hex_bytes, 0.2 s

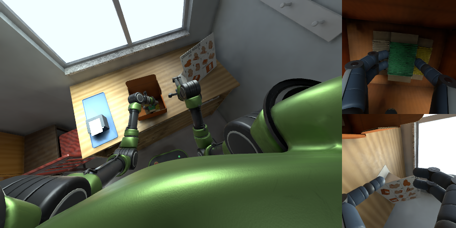R 31 595 473, -31 45 84, -16 -89 42, 48, tips 0 -33 129, 12 32 131, -12 32 131. L -166 825 441, -7 98 20, 94 0 34, 49, tips 0 39 145, 12 -28 147, -12 -28 147. Base. Camera 1645, 0 91 41, 100 0 0

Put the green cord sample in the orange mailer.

8008008008008008009F2800800800800800800800800800800800800800800800B95800800800800800800800800800800800800
